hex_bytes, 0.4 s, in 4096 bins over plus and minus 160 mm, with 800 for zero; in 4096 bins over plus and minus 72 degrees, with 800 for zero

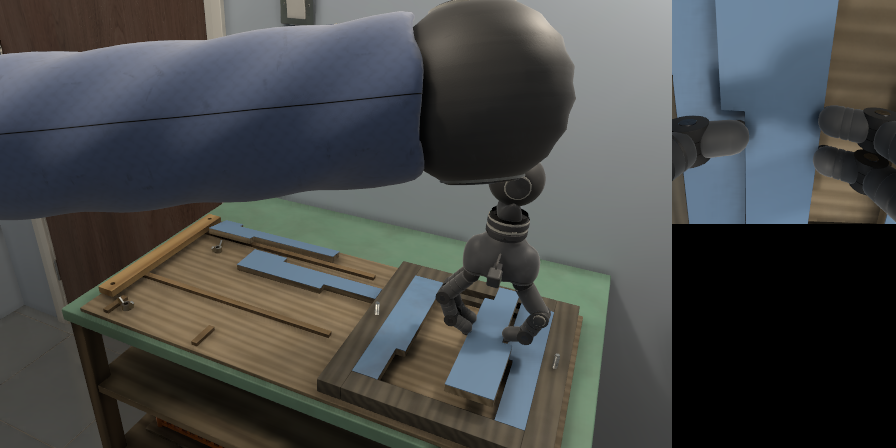R 250 581 726, -3 100 -4, -90 -1 44, 44, tips 0 -35 159, 15 32 160, -15 32 160. Base. Camera 648, 1 47 88, 100 -1 0

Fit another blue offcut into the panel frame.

7EE7E58C57FE807800CEC800800800800800800800800800800800800
